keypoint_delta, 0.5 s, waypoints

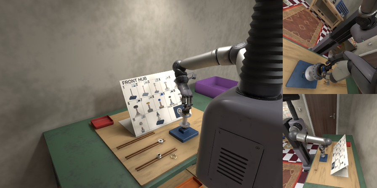R 216 379 783, 0 100 1, 16 1 -99, 22, tips 11 21 104, 19 56 106, 5 55 105, -8 35 48. Base. Camera 549, 0 37 93, 100 1 0

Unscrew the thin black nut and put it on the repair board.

R499499499548500481454500517t501499500i500503500m500503500r500499507 B500500500
